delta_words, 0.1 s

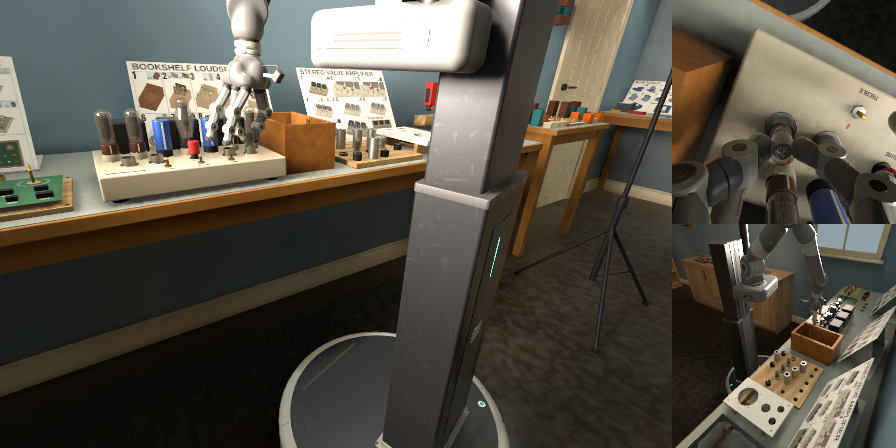R -214 154 900, -5 100 -3, -55 -5 -84, 14, tips 0 -21 175, 30 95 176, 0 16 178, -30 95 176. Base. Camera 1086, 1 41 91, 100 -4 0

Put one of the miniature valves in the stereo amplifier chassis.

R left 1 tipaway 0 open 3t500497500i500500500m500502500r500500500 B500500500
